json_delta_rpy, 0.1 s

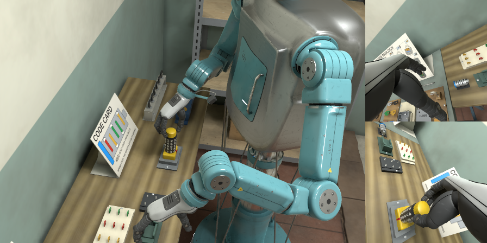R 333 -70 928, 0 -1 -100, 96 28 0, 35, tips 17 20 124, 21 71 126, 4 70 126. L 457 397 1030, 0 0 -100, -100 0 0, 96, tips 15 12 123, 21 -106 124, 4 -106 125. Base. Camera 589 965 1833, -21 -75 -63, -97 24 5

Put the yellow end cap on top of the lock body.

{"right": {"position": {"x": -0.9, "y": 0.2, "z": 0.6}, "rotation": {"roll": 0.0, "pitch": -0.1, "yaw": 11.0}, "grip": 0.43, "thumb": {"thumb_x": -0.2, "thumb_y": 1.9, "thumb_z": 0.0}}}
